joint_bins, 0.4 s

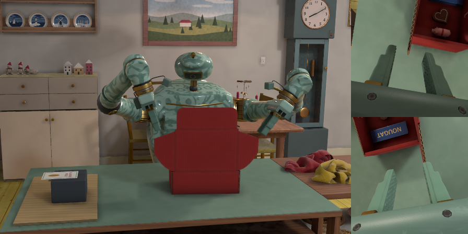R joints 120 31 -67 58 160 -144 10, 623 -209 241, 1 33 -94, 99 -11 -3, 38. L joints 114 18 -54 42 144 -128 -20, 676 151 224, 3 -60 -80, -99 8 -10, 38. Torso joints 168. Base. Camera 2117 -385 545, -97 16 -18, 16 99 1

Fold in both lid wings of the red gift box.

129 113 131 94 120 122 112 89 128 128 128 127 128 128 128 89 128 128 128 128
